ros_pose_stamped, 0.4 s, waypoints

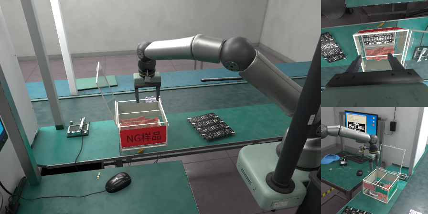R 380 535 230, 10 0 -99, -1 100 0, 78. Camera -549 634 754, 84 -14 -52, -17 -99 0
pose: {position: {x: 0.3803, y: 0.5350, z: 0.2302}, orientation: {x: -0.003, y: 0.999, z: 0.001, w: 0.052}}
gripper: {position: 0.0776}

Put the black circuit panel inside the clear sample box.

finished: true
